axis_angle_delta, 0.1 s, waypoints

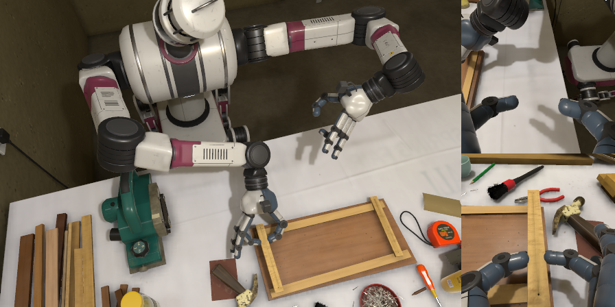R 766 88 56, 82 -10 -57, -5 -99 12, 15, tips 0 -19 129, 23 77 145, 0 14 130, -23 77 145. L 530 309 189, -9 -73 -68, -99 15 -3, 46, tips 0 33 129, 23 -100 132, 0 -31 131, -23 -101 131. Camera 973 -46 873, -52 13 -85, 27 96 -2

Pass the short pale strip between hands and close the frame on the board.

right position: 0.1 0.1 -2.2; rotation: 0.56 -0.39 0.73 0.2; gripper: 0.2; thumb: 0.0 0.9 -0.4; index: 0.0 0.0 0.0; middle: 0.0 -1.4 -0.8; ring: 0.0 0.0 0.0
left position: 0.0 0.0 0.0; rotation: -0.11 -0.37 0.92 0.8; gripper: 4.6; thumb: 0.0 0.0 0.1; index: 0.0 -0.3 -0.3; middle: 0.0 0.0 0.0; ring: 0.0 -0.3 -0.3
